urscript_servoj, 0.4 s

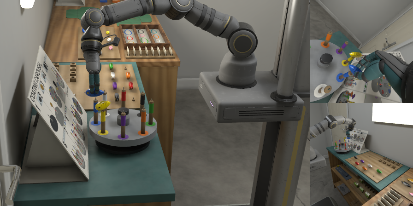R joints 12 58 46 54 -4 64 -71, 583 192 185, 0 -1 -100, 10 100 -1, 11, tips 13 28 104, 20 51 105, 6 52 105. Torso joints 582. Base. Camera 619 1561 785, -15 -89 -43, -99 14 5
servoj([0.2084, 1.0160, 0.8077, 0.9496, -0.0652, 1.1230, -1.2339])
rq_move(220)
set_thumb([0.013, 0.028, 0.104])
set_index([0.020, 0.051, 0.105])
set_middle([0.006, 0.052, 0.105])
set_torso([0.582])
set_base([0.000, 0.000, 0.0000])

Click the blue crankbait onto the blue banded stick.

servoj([0.2359, 0.9901, 0.8084, 1.0218, -0.0588, 1.0637, -1.2233])
rq_move(255)
set_thumb([0.013, 0.032, 0.103])
set_index([0.019, 0.050, 0.104])
set_middle([0.005, 0.050, 0.104])
